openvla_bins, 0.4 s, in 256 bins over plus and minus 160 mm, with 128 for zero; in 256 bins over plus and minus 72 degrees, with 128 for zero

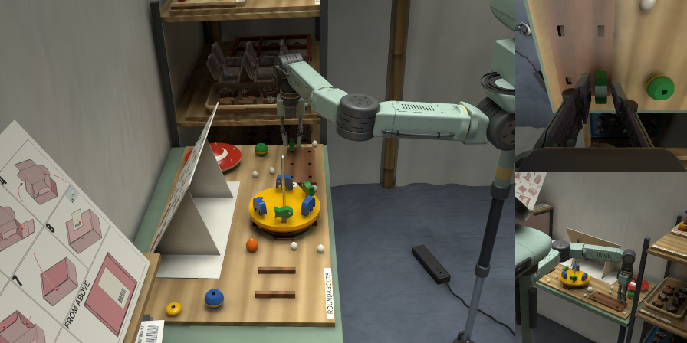R 108 -100 1754, 6 85 53, -100 1 9, 30. Base. Camera 916, -6 -85 -53

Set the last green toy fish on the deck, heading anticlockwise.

128 134 132 128 128 128 63 128 128 128
